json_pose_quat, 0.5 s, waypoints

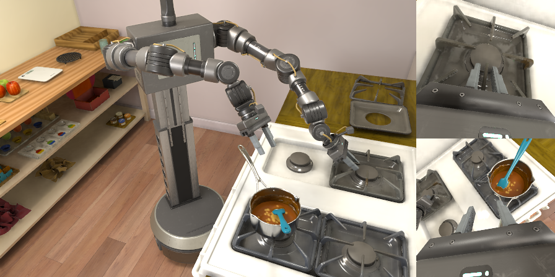R 737 86 1262, 61 20 -77, 31 -95 0, 50. L 787 482 1060, 56 52 -65, 68 -73 0, 24. Base. Camera 1503 -438 1988, -75 30 -60, 41 91 -5
{"right": {"position": [0.737, 0.086, 1.262], "rotation": [0.053, -0.928, -0.146, -0.338], "gripper": 0.050}, "left": {"position": [0.787, 0.482, 1.060], "rotation": [0.153, -0.844, -0.333, -0.392], "gripper": 0.024}, "base": [0.000, 0.000, 0.000]}

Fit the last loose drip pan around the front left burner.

{"right": {"position": [0.700, 0.065, 1.259]}, "left": {"position": [0.782, 0.486, 1.110], "rotation": [0.152, -0.839, -0.346, -0.392]}}
